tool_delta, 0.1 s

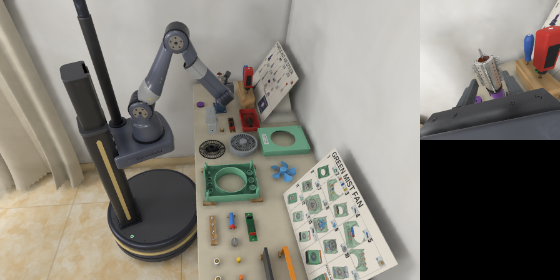R 30 819 1308, -6 29 96, 100 1 6, 57. Base. Camera 1764, -2 68 73, 100 3 0

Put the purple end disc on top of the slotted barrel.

R500500498500500500500 B500500500
